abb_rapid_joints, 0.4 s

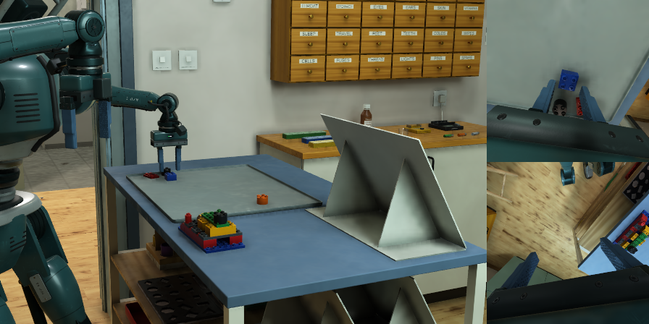R joints 118 51 -94 117 -66 98 -113, 368 -194 286, 0 0 -100, 0 100 0, 110. L joints 104 127 -113 108 -102 82 -66, 163 592 44, 0 0 -100, -76 -65 0, 43. Torso joints 433. Base. Camera 1049 -1260 503, -32 92 -21, 95 32 0
T_ROB_R: MoveAbsJ [117.9,51.5,-93.9,117.2,-66.2,97.9,-113.2], vmax, fine, tool0;
T_ROB_R: g_MoveTo 110.0;
T_ROB_L: MoveAbsJ [104.3,127.3,-112.8,108.0,-102.0,82.0,-66.3], vmax, fine, tool0;
T_ROB_L: g_MoveTo 43.4;
Set_torso [433.1];
Set_base [0.0,0.0,0.0];

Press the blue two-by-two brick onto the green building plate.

T_ROB_L: MoveAbsJ [104.4,126.1,-116.9,107.3,-103.0,78.0,-65.0], vmax, fine, tool0;
